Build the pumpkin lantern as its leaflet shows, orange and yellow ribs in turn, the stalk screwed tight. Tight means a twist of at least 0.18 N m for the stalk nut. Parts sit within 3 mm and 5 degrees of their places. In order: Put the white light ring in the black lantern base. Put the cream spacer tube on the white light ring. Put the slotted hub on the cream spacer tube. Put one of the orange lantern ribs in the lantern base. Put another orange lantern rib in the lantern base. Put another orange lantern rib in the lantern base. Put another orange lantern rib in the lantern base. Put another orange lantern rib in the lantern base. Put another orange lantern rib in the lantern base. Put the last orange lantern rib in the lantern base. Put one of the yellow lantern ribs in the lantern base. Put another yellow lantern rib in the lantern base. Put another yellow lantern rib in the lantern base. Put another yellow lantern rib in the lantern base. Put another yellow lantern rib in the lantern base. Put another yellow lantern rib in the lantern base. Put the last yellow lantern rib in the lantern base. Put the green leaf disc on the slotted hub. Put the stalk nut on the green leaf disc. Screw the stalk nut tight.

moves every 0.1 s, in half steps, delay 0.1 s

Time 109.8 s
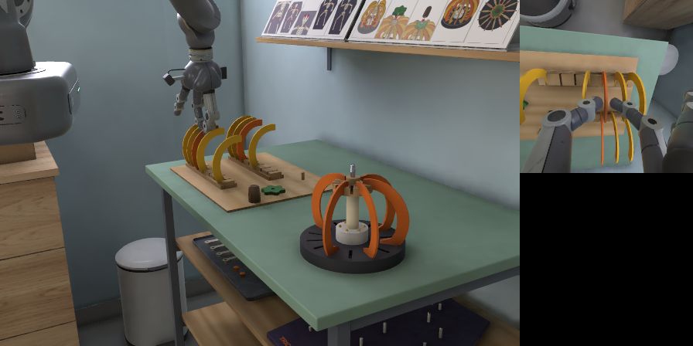C516 R462570597498599512454488588011t500482675i530625657m500516678r470624657e432444516

Rt500499501
hold
Rt500503501m500496500
Rt500505500m500495500
Rt500505500m500495500
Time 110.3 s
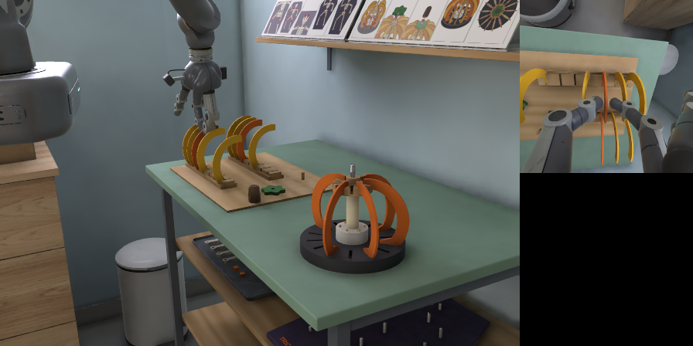C516 R462570597498599512454488588008t500483676i530625657m500515678r470624657e432444516

R500500500500502500500t500506500m500495500
Rt500505500m500495500
Rt500502499m500497499
Rt500503497i500496503m500493496r500496503
Rt500506496i500493506m500489494r500493506
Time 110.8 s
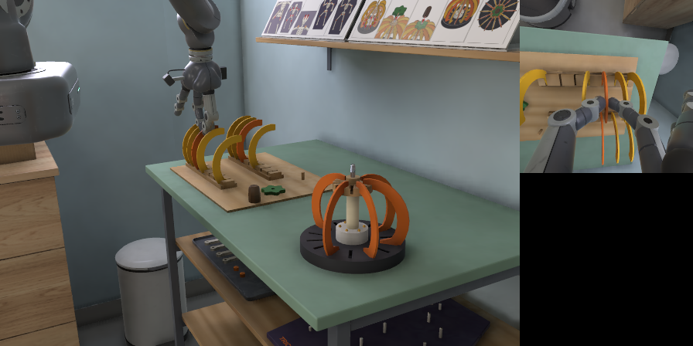C516 R462571597498599512455488589001t500487676i530624657m500511679r470624657e432444516

Rt500506497i500492506m500490495r500492506
Rt500507498i500492506r500492506
R500498500i500492506r500492506
R500486500i500492505r500492505
R500472500i500492505r500492505
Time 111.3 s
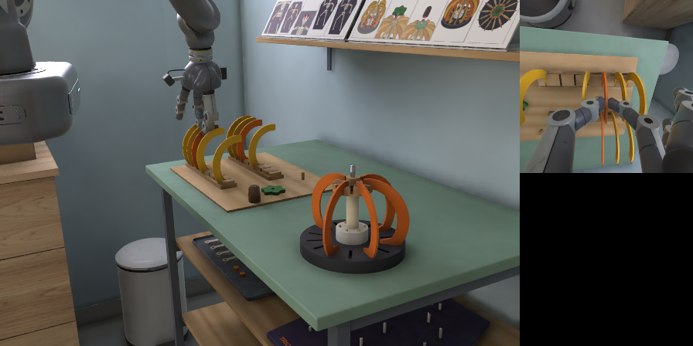C516 R462570597498599512455488589000t500488676i530612666m500510677r470612666e432444516

R499460498i500492505m500490496r500492505e488478489
R493454493i500492505r500492504
R476446480i500492505r500492504
R462444460i500491504r500493504
R457444432500502500500
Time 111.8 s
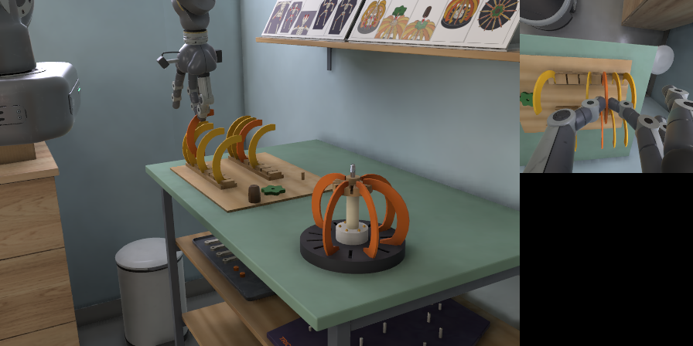C516 R458558594498599512455488588000t500488676i530600674m500511678r470600673e428436511

R463448406500504500500i500496502r500496502
R481458389500506503500
R498468382500506503500
R517478381498508501500e496442427
R531484381498510501500e499452432
